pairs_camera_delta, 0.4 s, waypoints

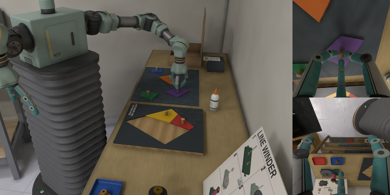R -426 37 823, 1 88 48, 64 -38 67, 142, tips 0 -82 147, 71 41 147, -71 41 147. L 186 -66 1522, 0 88 48, 97 -11 20, 19, tips 0 17 147, 15 -9 147, -16 -9 147. Base. Camera 722, -1 -88 -48

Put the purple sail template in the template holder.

R: position x=+0 y=+0 z=+0 rotation rx=+0.0 ry=+0.0 rz=+0.0 | L: position x=+0 y=+15 z=+8 grip=-19 thumb thumb_x=+0 thumb_y=-18 thumb_z=-9 index index_x=-23 index_y=+13 index_z=-14 middle middle_x=+22 middle_y=+12 middle_z=-13 | base forward=+0 left=+0 turn_left=+0.0
